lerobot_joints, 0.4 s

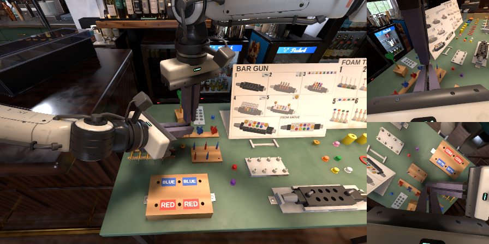R joints 120 8 -111 79 -57 82 32, 473 -10 1063, 0 0 -100, -50 87 0, 6. L joints 103 44 -115 132 22 -38 81, 466 -5 1021, 58 -64 -50, -74 -68 0, 7. Torso joints 377. Base. Camera 152 2 1350, 72 1 -69, 2 -100 0
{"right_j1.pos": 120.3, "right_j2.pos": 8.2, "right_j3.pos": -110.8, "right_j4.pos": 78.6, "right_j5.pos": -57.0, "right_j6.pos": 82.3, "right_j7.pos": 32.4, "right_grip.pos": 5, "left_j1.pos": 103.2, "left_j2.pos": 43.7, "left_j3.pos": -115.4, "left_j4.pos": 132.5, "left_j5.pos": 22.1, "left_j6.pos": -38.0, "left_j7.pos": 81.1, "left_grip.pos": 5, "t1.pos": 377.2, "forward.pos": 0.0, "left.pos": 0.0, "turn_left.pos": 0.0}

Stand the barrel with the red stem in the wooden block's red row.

{"right_j1.pos": 121.2, "right_j2.pos": 7.8, "right_j3.pos": -112.1, "right_j4.pos": 78.7, "right_j5.pos": -55.8, "right_j6.pos": 81.4, "right_j7.pos": 43.3, "right_grip.pos": 0, "left_j1.pos": 103.1, "left_j2.pos": 43.7, "left_j3.pos": -115.3, "left_j4.pos": 132.4, "left_j5.pos": 22.1, "left_j6.pos": -38.1, "left_j7.pos": 81.2, "left_grip.pos": 19, "t1.pos": 377.2, "forward.pos": 0.0, "left.pos": 0.0, "turn_left.pos": 0.0}
